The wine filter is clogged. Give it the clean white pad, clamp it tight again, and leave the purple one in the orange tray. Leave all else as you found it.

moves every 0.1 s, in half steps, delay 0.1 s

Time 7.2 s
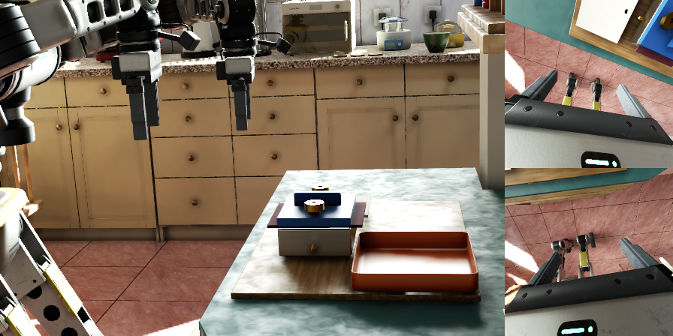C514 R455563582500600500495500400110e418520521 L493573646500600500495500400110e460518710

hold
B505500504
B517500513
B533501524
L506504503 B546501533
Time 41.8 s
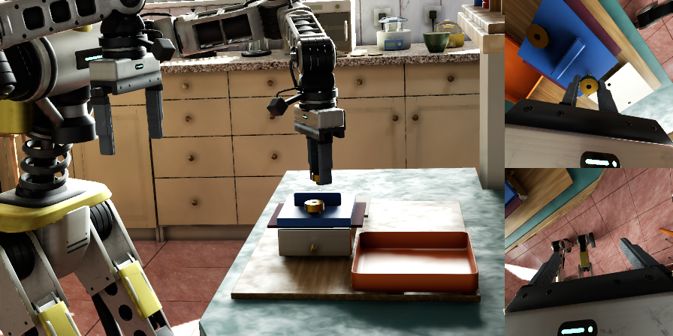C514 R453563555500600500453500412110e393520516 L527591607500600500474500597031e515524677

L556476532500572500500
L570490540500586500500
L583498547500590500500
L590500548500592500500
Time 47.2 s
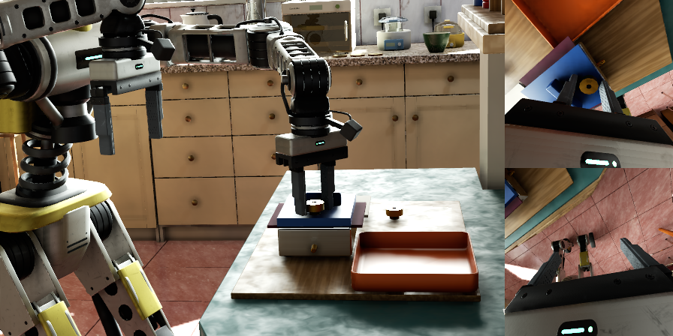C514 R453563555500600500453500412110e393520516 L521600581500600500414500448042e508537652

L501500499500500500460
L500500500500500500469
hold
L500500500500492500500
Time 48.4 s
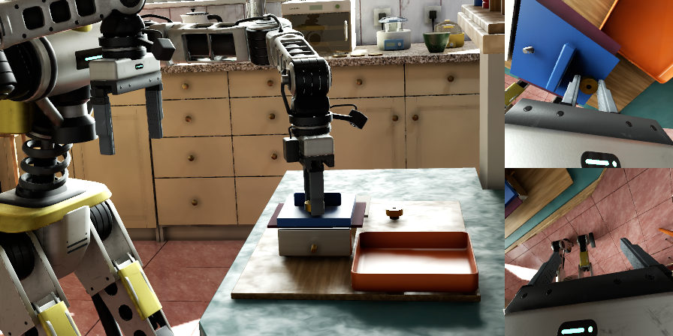C514 R453563555500600500453500412110e393520516 L521600581500600500525500403031e508535651

L500498500500390500500
L500498500500390500500
L500498500500388500500
L500498500500388500500
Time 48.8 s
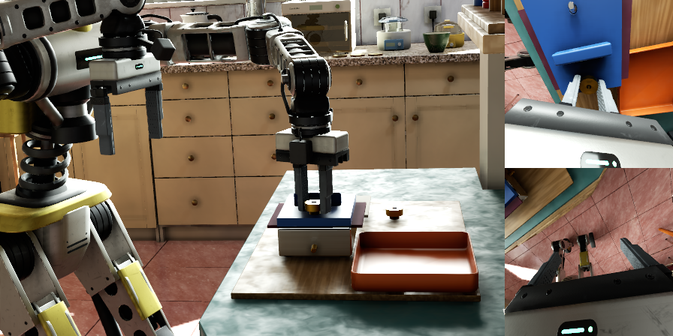C514 R453563555500600500453500412110e393520516 L521600581500600500588500453031e508535651

L501498499500390500500
L501498499500390500500
L501498499500390500500
L501498499500390500500e497486500
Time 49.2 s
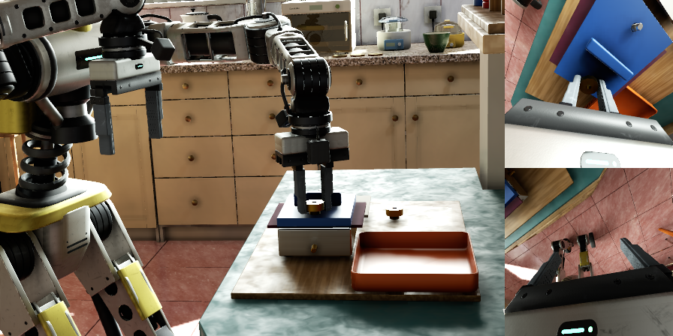C514 R453562555500600500453500412110e393520516 L521599581500600500594500534031e508534651

L501498499500388500500
L501498499500388500500
L501498499500390500500
L501498499500390500500
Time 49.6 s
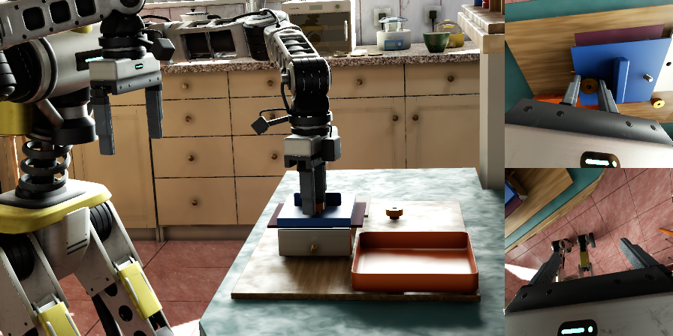C514 R453562555500600500453500412110e393520516 L521599581500600500529500596031e507532651

L501498499500388500500
L501498499500388500500
L503498500500390500500
L503498500500390500500
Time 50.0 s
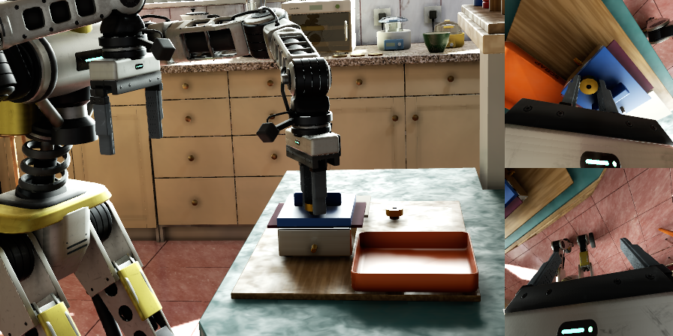C514 R453562555500600500453500412110e394520516 L521599581500600500457500590031e507531650

L501498501500390500500
L500498500500396500511
L500498500500434500500
L500500500
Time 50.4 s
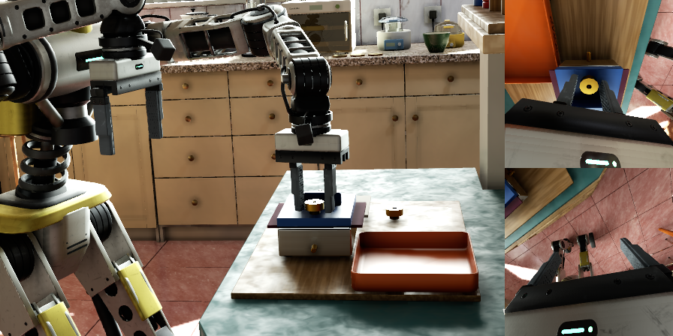C514 R453563555500600500453500412110e393520516 L521599581500600500406500535042e507530650

hold
L500502500500508500500
L500500500500546500500
L500500500500588500500
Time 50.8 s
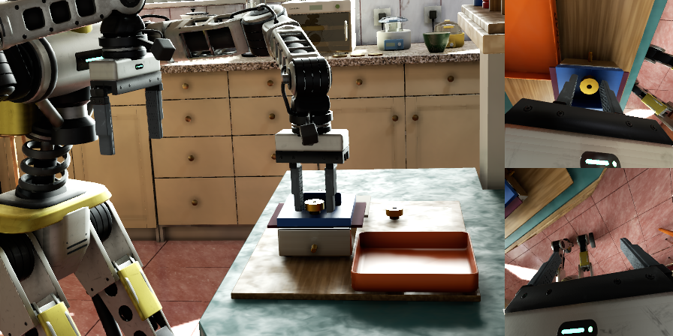C514 R453563555500600500453500412110e394520516 L521599581500600500407500538042e507530650

L500500500500606500500
L500500500500610500500
L500500500500612500500
L501500501500612500500
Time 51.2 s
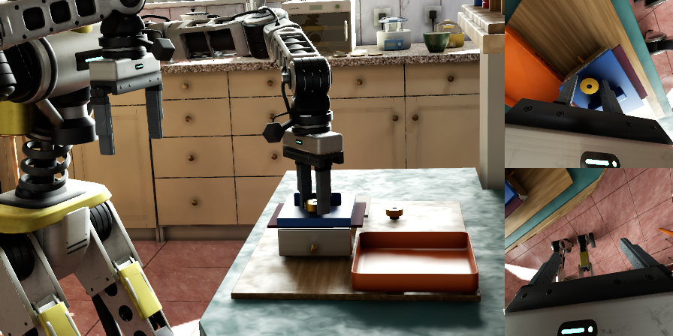C514 R453563555500600500453500412110e393520516 L521599581500600500462500592042e507531650

L500500500500610500500
L500500500500610500500
L500502500500610500500
L500500500500610500500
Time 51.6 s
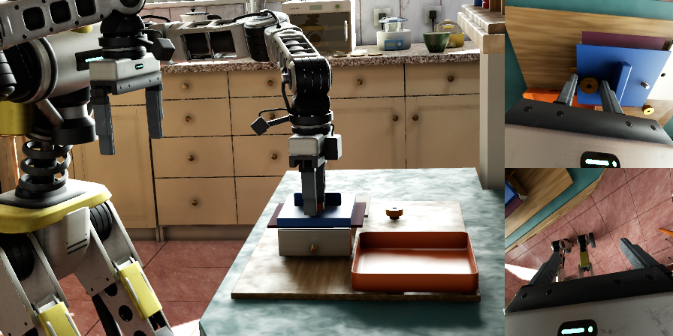C514 R453563555500600500453500412110e393520516 L521599581500600500543500590042e507533651

L500500500500610500500
L500500500500612500500
L500500500500612500500
L500500500500610500500
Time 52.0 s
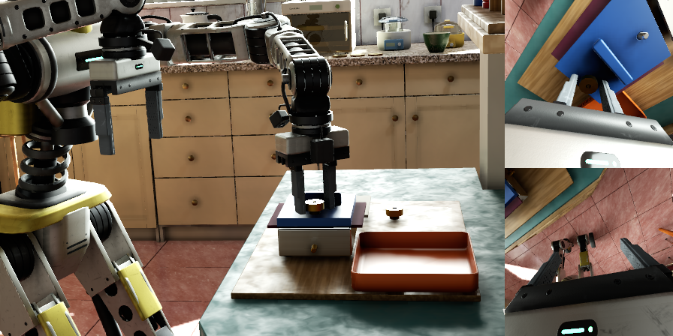C514 R453563555500600500453500412110e393520516 L521599581500600500596500528042e508534651

L500500500500610500500
L500500500500610500500
L500500500500610500500e500496503
L500500500500610500500
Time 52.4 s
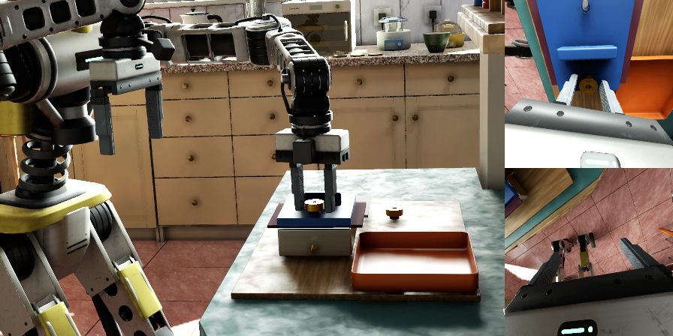C514 R453563555500600500453500412110e393520516 L521599581500600500586500448042e508535651

L500500500500610500500
L500502500500612500500
L500500500500612500500
L500498500501610501500
